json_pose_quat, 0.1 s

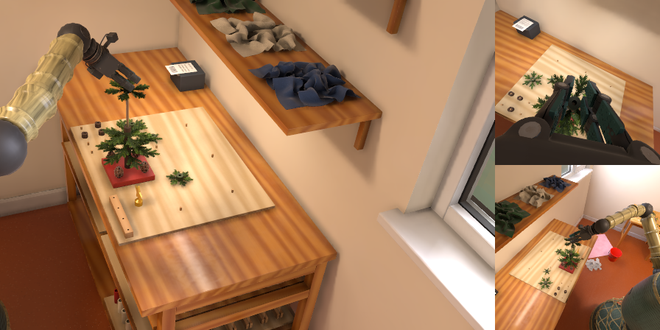R 734 101 1183, 62 33 -71, 46 -89 0, 22. Camera 699 -1456 2084, 21 77 -61, 98 -18 12
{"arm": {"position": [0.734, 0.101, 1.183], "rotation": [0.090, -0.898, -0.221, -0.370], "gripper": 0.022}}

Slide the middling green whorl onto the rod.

{"arm": {"position": [0.734, 0.101, 1.170], "gripper": 0.000}}
